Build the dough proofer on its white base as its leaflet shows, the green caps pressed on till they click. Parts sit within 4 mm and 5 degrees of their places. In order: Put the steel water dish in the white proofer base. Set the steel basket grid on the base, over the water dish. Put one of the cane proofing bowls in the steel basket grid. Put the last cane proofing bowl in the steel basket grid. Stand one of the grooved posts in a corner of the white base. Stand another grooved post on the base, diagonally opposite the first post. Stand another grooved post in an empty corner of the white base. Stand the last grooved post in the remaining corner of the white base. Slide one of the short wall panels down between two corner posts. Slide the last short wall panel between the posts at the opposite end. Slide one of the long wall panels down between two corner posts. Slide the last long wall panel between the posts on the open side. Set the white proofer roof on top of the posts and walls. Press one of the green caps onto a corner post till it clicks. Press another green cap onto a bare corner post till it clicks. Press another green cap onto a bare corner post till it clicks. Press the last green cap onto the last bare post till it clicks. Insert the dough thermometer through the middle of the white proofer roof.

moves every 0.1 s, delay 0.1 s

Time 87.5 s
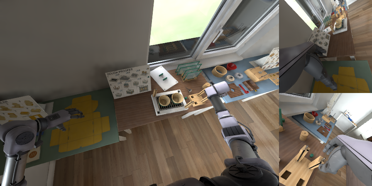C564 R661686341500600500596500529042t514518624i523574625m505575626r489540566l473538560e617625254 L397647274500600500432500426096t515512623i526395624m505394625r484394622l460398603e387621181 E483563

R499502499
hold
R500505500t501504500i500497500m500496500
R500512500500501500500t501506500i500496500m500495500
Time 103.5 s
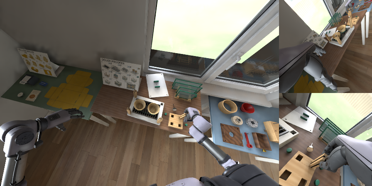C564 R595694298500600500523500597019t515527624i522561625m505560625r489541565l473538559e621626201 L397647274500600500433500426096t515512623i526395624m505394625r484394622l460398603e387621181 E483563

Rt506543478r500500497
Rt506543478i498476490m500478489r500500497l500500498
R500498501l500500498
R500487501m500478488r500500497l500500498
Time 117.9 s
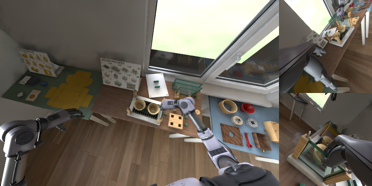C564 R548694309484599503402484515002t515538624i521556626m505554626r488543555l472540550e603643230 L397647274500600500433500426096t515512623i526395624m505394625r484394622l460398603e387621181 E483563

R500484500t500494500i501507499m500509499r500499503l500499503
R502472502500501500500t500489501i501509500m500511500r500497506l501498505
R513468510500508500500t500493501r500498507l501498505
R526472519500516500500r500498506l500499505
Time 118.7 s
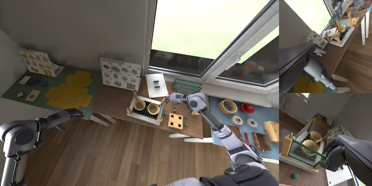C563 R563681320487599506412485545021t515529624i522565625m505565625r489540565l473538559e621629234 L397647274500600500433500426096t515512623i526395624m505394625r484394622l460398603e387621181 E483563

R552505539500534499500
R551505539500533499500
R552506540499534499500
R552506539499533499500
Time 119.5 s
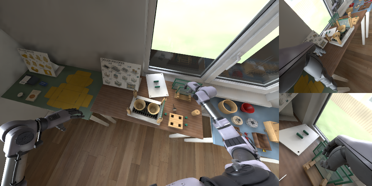C564 R606685353497599511485489598020t515530624i522564625m505564625r489540566l473538559e617630244 L397647274500600500433500426096t515512623i526395624m505394625r484394622l460398603e387621181 E483563

R529519522499520499500
R513525510
R502520501
R499509499500501498500
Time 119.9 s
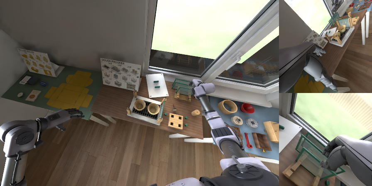C563 R619691363500599510513490599020t515530624i522564625m505564625r489540566l473538559e607634254 L397647274500600500432500426096t515512623i526395624m505394625r484394622l460398603e387621181 E483563

hold
hold
R500509499t500501500i500498500m500498500
R500516499t500504500i500495500m500495500
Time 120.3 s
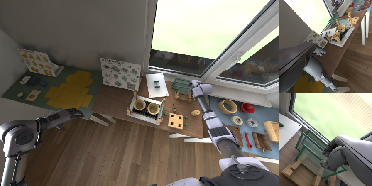C564 R618693363502599510514490599020t515530624i522564625m505564625r489540566l473538559e605635254 L397647274500600500432500426096t515512623i526395624m505394625r484394622l460398603e387621181 E483563

R499519499m500495500
R500518500t500504500i499495500m500494500
R500514500t500504500i499495500m500494500
R500508500t500504500i499495500m500494500
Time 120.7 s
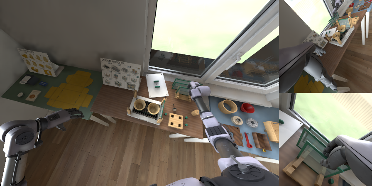C564 R618700363502599510514490599011t515533624i521559625m505559626r489540566l473538559e602636256 L397647274500600500433500426096t515512623i526395624m505394625r484394622l460398603e387621181 E483563

Rt500504500i499494500m500494500
Rt500504500i500495500
Rt500507498i500495498m500496498
Rt503524489i499488494m500489493r500501498l500500498
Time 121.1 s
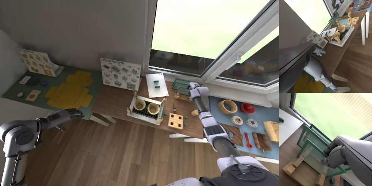C564 R618702363502599510514490599002t515536625i521554626m505552626r489540566l473538559e600637257 L397647274500600500433500426096t515512623i526395624m505394625r484394622l460398603e387621181 E483563

Rt506539478i498480489m500482488r500500497
Rt507542474i498477488m500480486r500500497l500500497
R500490500i498476487m500479486r500500497
R500473500r500500497l500500498
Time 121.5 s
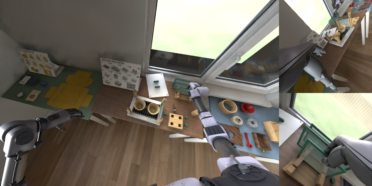C564 R618702363502599510514490599000t515540623i521553625m505551625r489540563l473538557e600637256 L397647274500600500433500426096t515512623i526395624m505394625r484394622l460398603e387621181 E483563

R491459500500496500500r500500497l500500498
R474455498500489500500r500500497l500500498
R454460496500482501500
R441469494499477501500r500501497l500501498
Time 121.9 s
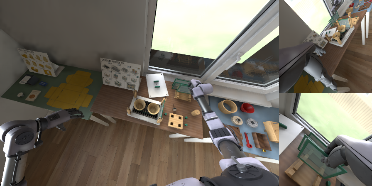C563 R614688362501599511507489599000t515540623i521553625m505551625r489540560l473538555e607634252 L397647274500600500433500426096t515512623i526395624m505394625r484394622l460398603e387621181 E483563

R435475494499475501500
R432477495500473501500
R431476495500473501500t506540475r500501499l500501498
R432476495500473500500
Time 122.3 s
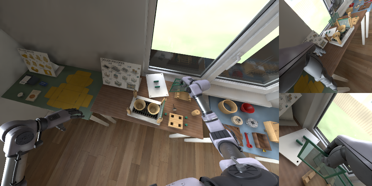C564 R588677360498599510473490596000t515540623i521553625m505551625r488541557l473539553e605636251 L397647274500600500433500426096t515512623i526395624m505394625r484394622l460398603e387621181 E483563

R431476494499473501500
R432477494499473501500
R444486496500478501500
R463503498500485501500
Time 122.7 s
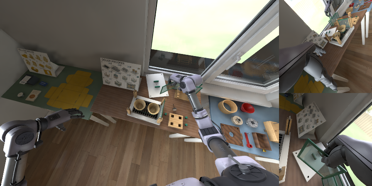C564 R560668357494599508440490580000t515540623i521553625m505551625r488542556l472539551e593640257 L397647274500600500432500426096t515512623i526395624m505394625r484394622l460398603e387621181 E483563

R480512498499492501500
hold
R499501501500499500500
R500500501
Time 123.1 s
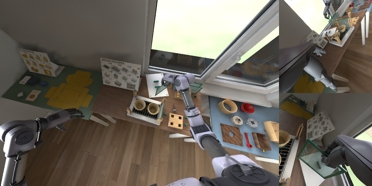C564 R550670356493599507430490571000t515540623i521553625m505551625r488542556l472539551e585642259 L397647274500600500432500426096t515512623i526395624m505394625r484394622l460398603e387621181 E483563

hold
B498504500
B493515500
R499500499 B486529500
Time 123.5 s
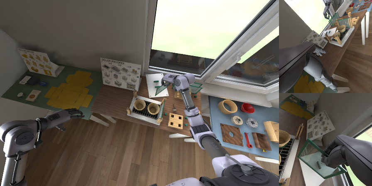C563 R550670356493599507429490570000t515540623i521553625m505551625r488542556l472539551e584642260 L397647274500600500433500426096t515512623i526395624m505394625r484394622l460398603e387621181 E483563

B480542500
B477549500
B477549500
B480543501
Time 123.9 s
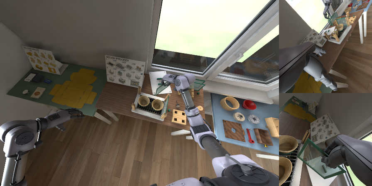C564 R550670356493599507429490570000t515540623i521553625m505551625r488542556l472539551e584642260 L397647274500600500433500426096t515512623i526395624m505394625r484394622l460398603e387621181 E483563

B485531501
B493515500
hold
hold
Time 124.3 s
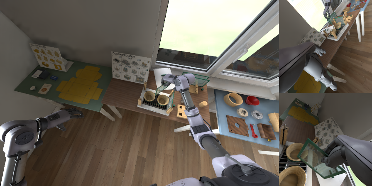C564 R550670356493599507430490570000t515540623i521553625m505551625r488542556l472539551e585642260 L397647274500600500432500426096t515512623i526395624m505394625r484394622l460398603e387621181 E483563

hold
hold
hold
R493487500500497500500
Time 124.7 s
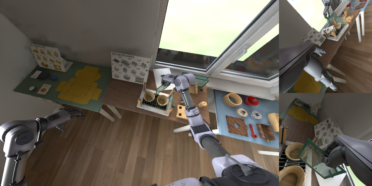C564 R550670356493599507429490570000t515540623i521553625m505551625r488542556l472539551e584642260 L397647274500600500433500426096t515512623i526395624m505394625r484394622l460398603e387621181 E483563

R483474498500494500500
R464470498500486500500
R448476496500479500500
R437478495500476500500
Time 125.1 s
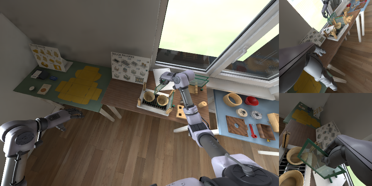C564 R543662355492599507423490563000t515540623i521553625m505551625r488542556l472539551e580641263 L397647274500600500432500426096t515512623i526395624m505394625r484394622l460398603e387621181 E483563

R436477494500475500500
R436477494499475500500
R441481495499477500500
R458501497500483500500
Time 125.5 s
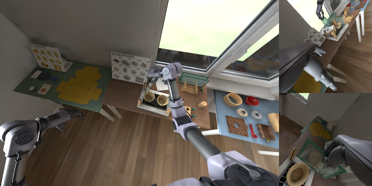C564 R517653353490599503406490532000t515540623i521553625m505551625r488542556l472539551e557638273 L397647274500600500432500426096t515512623i526395624m505394625r484394622l460398603e387621181 E483563

R478521498500491500500
R494526498
R499517500
R501507501
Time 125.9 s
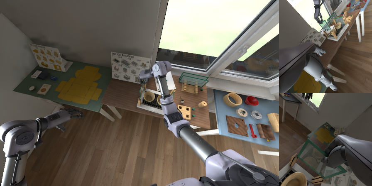C564 R505657352490600501402490516000t515540623i521553625m505551625r488542556l472539551e546635275 L397647274500600500432500426096t515512623i526395624m505394625r484394622l460398603e387621181 E483563

hold
R500500500
hold
hold
hold
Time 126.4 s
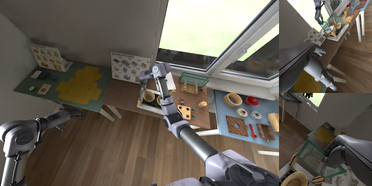C564 R505659352490599502402490517000t515540623i521553625m505551625r488542556l472539551e547636274 L397647274500600500433500426096t515512623i526395624m505394625r484394622l460398603e387621181 E483563

hold
R501499500
Rt507540476i498475487m500479487r500501500l500501500
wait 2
R499503500501499503500
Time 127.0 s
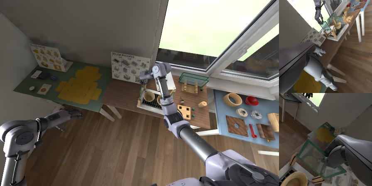C564 R505659352490599502402490517000t515540623i521553625m505551625r488543556l472540551e547636274 L397647274500600500433500426096t515512623i526395624m505394625r484394622l460398603e387621181 E483563

R499505500501499505500
R499505500
R500503500
R500502500
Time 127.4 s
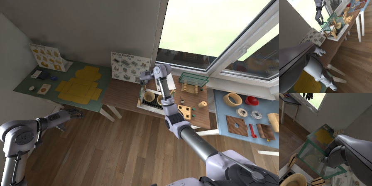C564 R505661352486599502402486516000t515540623i521553625m505551625r488543556l472540551e549636274 L397647274500600500433500426096t515512623i526395624m505394625r484394622l460398603e387621181 E483563

R500502500
R500503500
R500503500
R500505500
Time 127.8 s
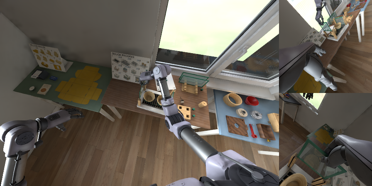C564 R505662352486599502402485516000t515540623i521553625m505551625r488543556l472540551e549637273 L397647274500600500433500426096t515512623i526395624m505394625r484394622l460398603e387621181 E483563

R500506500
hold
hold
R500500501
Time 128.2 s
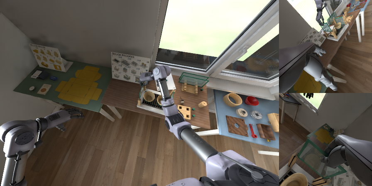C564 R505664352486599502402485516000t515540623i521553625m505551625r488543556l472540551e549637273 L397647274500600500433500426096t515512623i526395624m505394625r484394622l460398603e387621181 E483563

hold
hold
R500516500
R500534500
R500547499
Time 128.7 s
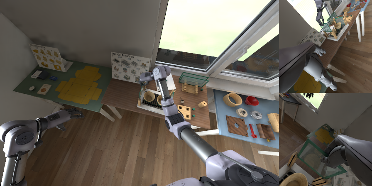C563 R505666352486599503402485516000t515540623i521553625m505551625r488543556l472540551e549637272 L397647274500600500433500426096t515512623i526395624m505394625r484394622l460398603e387621181 E483563

R500550499501500501500
R500547499
R501543499501500500500
R500529500
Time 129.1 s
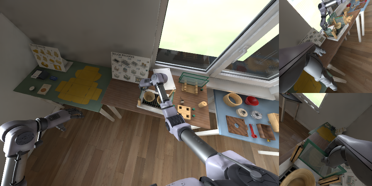C564 R505686352485599503402485516000t515540623i521553625m505551625r488543556l472540551e549638271 L397647274500600500433500426096t515512623i526395624m505394625r484394622l460398603e387621181 E483563

R500517500
R500507501
hold
R500500500
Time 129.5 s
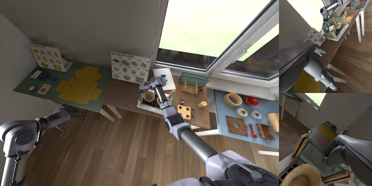C564 R505695352485599503402485516000t515540623i521553625m505551625r488543556l472540551e549638272 L397647274500600500433500426096t515512623i526395624m505394625r484394622l460398603e387621181 E483563

Rt508540476i498474486m500479486
Rt505531484i498480490m500484490
Rt502511496i499493497m500494497
R500499500t499500500i500501500m500501500
Rt499500500
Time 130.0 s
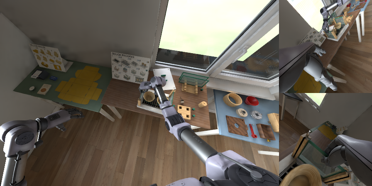C564 R505694352485599503402485516000t515539624i521553625m505551625r488543556l472540551e549638271 L397647274500600500433500426096t515512623i526395624m505394625r484394622l460398603e387621181 E483563

Rt500500499i500501500m500501500
Rt500500499
R500496500t500498499i500502499m500502499
R500484500t500494500i501507499m500509499r500499503l500499502
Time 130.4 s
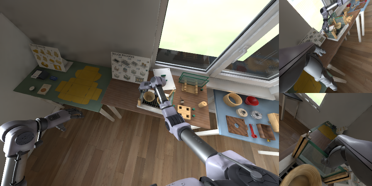C564 R505694352485599503402485516003t515537623i521555626m505553626r488543556l472540551e549638271 L397647274500600500433500426096t515512623i526395624m505394625r484394622l460398603e387621181 E483563

R503472500500501500500t500490501i501510500m500512500r500499505l500499504
R518470502500506500500t500493501i501508500m500509500r500499505l500499504
R535477503500512500500t500498500i500503500r500499505l500499505
R551489504499518499500t500501500r500499504l500499504
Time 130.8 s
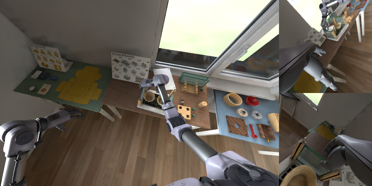C563 R509684352486599504403485521021t515528624i522565625m505564625r488542561l473539555e551640269 L397647274500600500433500426096t515512623i526395624m505394625r484394622l460398603e387621181 E483563

R555499504499520500500r500499504l500499503
R543510503499516500500l500499502
R524516502500509500500
R508513501
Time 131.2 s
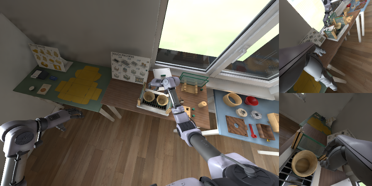C564 R528685354487599506411486543020t515529624i522564625m505565625r489540566l473538559e566644263 L397647274500600500433500426096t515512623i526395624m505394625r484394622l460398603e387621181 E483563

hold
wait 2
B501499500
B506493500
B517483500
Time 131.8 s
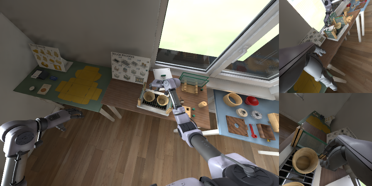C564 R529687354487599507412486545020t515530624i522564625m505565625r489540566l473537559e568644262 L397647274500600500433500426096t515512623i526395624m505394625r484394622l460398603e387621181 E483563

B528472500
B537465499
B541460499
B541460499
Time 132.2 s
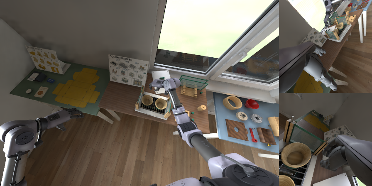C564 R529687354487599507412486545020t515530624i522564625m505565625r489540566l473537559e568644262 L397647274500600500433500426096t515512623i526395624m505394625r484394622l460398603e387621181 E483563

B535466500
B526474500
B514487500
hold
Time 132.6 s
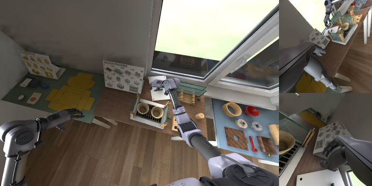C563 R529687354487599507412486545020t515530624i522564625m505565625r489540566l473537559e568644262 L397647274500600500433500426096t515512623i526395624m505394625r484394622l460398603e387621180 E483563

hold
hold
hold
hold
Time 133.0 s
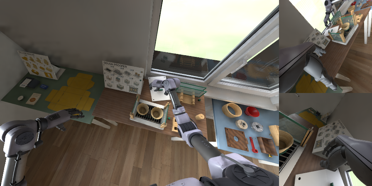C564 R529687354487599507412486545020t515530624i522564625m505565625r489540566l473537559e568644262 L397647274500600500433500426096t515512623i526395624m505394625r484394622l460398603e387621181 E483563

hold
R508490501500503500500
R519481502500507500500
R539486503500514500500
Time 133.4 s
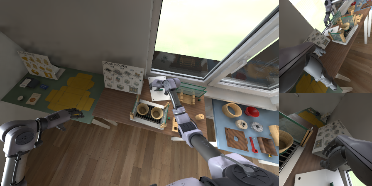C564 R530686354487599507412486546020t515530624i522564625m505565625r489540566l473538559e569644262 L397647274500600500433500426096t515512623i526395624m505394625r484394622l460398603e387621181 E483563

R555497504499520500500
R564503505499522499500
R567503507499524499500
R566503506500524500500
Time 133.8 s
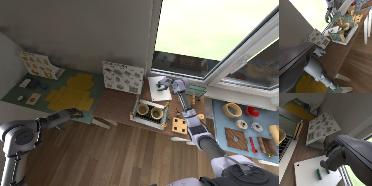C564 R550682356490599509426487566020t515530624i522564625m505565625r489540566l473538559e584643257 L397647274500600500433500426096t515512623i526395624m505394625r484394622l460398603e387621181 E483563

R564504505500523500500
R565504505500523499500
R565503506499524499500
R566503506499524499500
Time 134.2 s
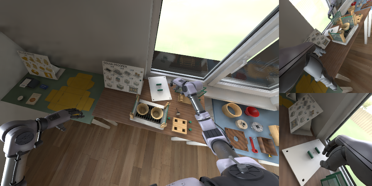C564 R578684359494599511452487587020t515530624i522564625m505565625r489540566l473538559e600638252 L397647274500600500433500426096t515512623i526395624m505394625r484394622l460398603e387621181 E483563

R566503506499524499500
R566504506500524499500
R565504506500524499500
R564505506500523499500
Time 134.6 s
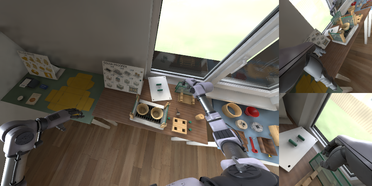C564 R605685361498599511484489598020t515530624i522564625m505565625r489540566l473538559e610633251 L397647274500600500433500426096t515512623i526395624m505394625r484394622l460398603e387621181 E483563

R557508506499521499500
R538517504499514499500
R516524502500506499500
R502519499
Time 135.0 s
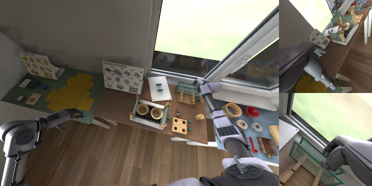C563 R628688364501599510512490599020t515530624i522564625m505565625r489540566l473538559e611629255 L397647274500600500433500426096t515512623i526395624m505394625r484394622l460398603e387621181 E483563

hold
R500501500
hold
R499502500t500501500m500499500
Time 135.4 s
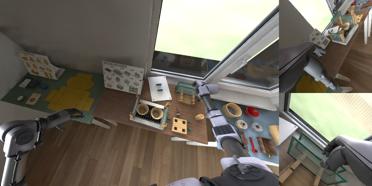C564 R629693363502599510513490599020t515530624i522564625m505565625r489540566l473538559e609631256 L397647274500600500432500426096t515512623i526395624m505394625r484394622l460398603e387621181 E483563

R499508500t500504500i500497500m500496500
R499516500
R499520500t500504500i500496500m500496500
R499518500t500503500i500496500m500496500
